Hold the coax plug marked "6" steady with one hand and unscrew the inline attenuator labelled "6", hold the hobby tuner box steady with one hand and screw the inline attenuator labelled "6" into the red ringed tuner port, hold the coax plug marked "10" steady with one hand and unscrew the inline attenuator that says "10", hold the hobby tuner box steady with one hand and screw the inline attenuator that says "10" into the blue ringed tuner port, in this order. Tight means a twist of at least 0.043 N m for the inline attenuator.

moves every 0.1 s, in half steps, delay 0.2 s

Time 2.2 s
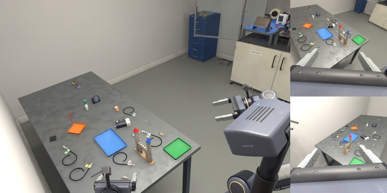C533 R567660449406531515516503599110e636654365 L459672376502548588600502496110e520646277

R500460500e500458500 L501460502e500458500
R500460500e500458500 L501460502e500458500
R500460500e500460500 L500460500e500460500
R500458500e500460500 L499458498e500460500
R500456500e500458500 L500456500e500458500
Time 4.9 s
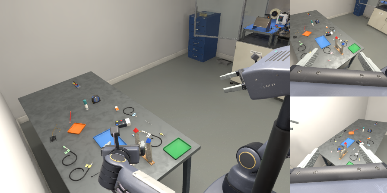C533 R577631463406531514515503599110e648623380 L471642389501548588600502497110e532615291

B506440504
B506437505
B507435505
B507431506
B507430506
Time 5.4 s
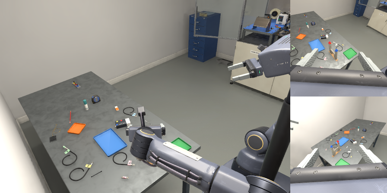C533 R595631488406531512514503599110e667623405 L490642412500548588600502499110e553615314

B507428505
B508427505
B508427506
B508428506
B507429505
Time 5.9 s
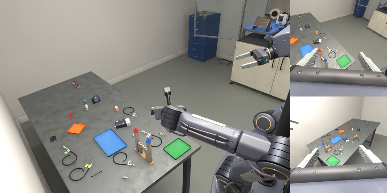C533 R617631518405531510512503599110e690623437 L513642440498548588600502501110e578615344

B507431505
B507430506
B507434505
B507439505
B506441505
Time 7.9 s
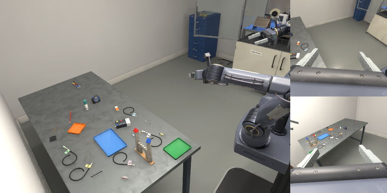C533 R662630593405531506507503600110e739623517 L562642510494548588600502506110e631615418

B551467500
B554466500
B555465500
B552467500
B550469500
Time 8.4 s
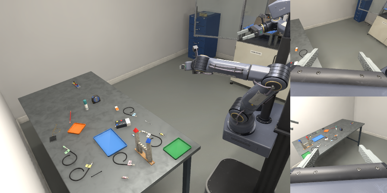C533 R653630622405531506507503600110e730623545 L553642539494548588600502506110e622615447

B544473499
B537476499
B528481500
B518488500
B508495500
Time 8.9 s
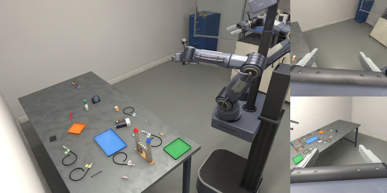C533 R644631651405531506507503600110e721623573 L543642569494548587600502506110e613615475

hold
hold
hold
hold
hold
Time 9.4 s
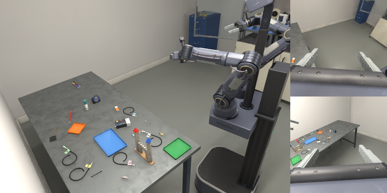C533 R642630656405531506507503600110e719623578 L542642573494548588600502506110e612615480

B503500503
B509499508
B517499515
B523498521
B529498527
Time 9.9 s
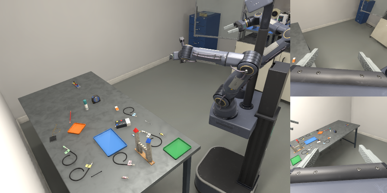C533 R641630656405531505506503600110e718623580 L542642573493548588600502506110e611615481

B536498532
B542498537
B548498543
B553498548
B557497552
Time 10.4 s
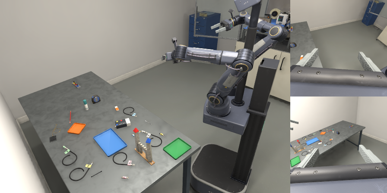C533 R617630666405531495496503600110e702623599 L527642573484548586598502517110e606615489

B561497555
B564498558
B567498560
B569498562
B570498564
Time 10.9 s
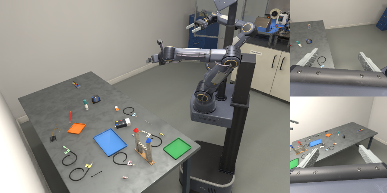C533 R570631678408531476476503597110e667623628 L501642569467548581593502537110e595615501

B574498567
B574498567
B574498567
B573498566
B570498563
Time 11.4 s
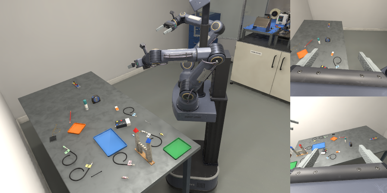C533 R512631679416531455453503588110e618623654 L470642556449548571582502558110e578615513

B570498563
B565498558
B562497556
B557497552
B554498549
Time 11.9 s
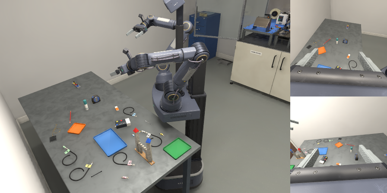C533 R455631666430531436433503575110e564623667 L444642537433548557566502576110e559615521

B549498544
B543498539
B538498535
B532498529
B525498522
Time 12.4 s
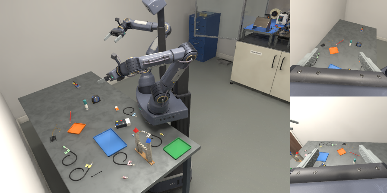C533 R416631648442531425421503562110e524623668 L428642519424548544551502586110e545615524

B518499516
B512499511
hold
hold
hold
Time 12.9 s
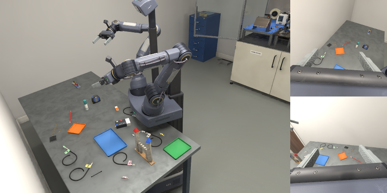C533 R401631638448531421417503556110e506623667 L423642510421548538545502589110e538615524

hold
hold
R484528465491494486460 L471538497495502493460
R471554434483490474460 L446574496491502486460
R460566421481488469460 L430590495490502484460
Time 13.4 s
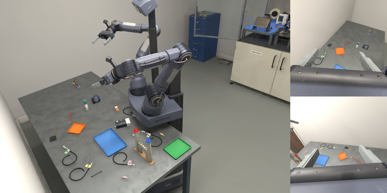C533 R400631638448531420417503555110e506623667 L423642510421548538544502590110e538615524

R462564420482488468500 L433588496490502484500
R464564421484488467500 L437588496490502484460
R467564423484488467460 L439586494491502486469
R467566423484488467460 L437588495490502484500
R465564423486488467460 L437586495490502484500
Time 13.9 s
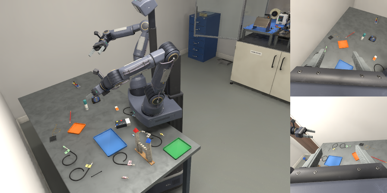C533 R391647618466530411417535543084e488615669 L406664509430562535547503588068e518609516

R465564423488488466460 L437586496490502484500
R465562425490488465470 L439586494491502486500
R467562425490488465500 L439586496491504486500
R469562424490486465500 L439586496488504485500
R467564425493486467500 L439586496490502484500
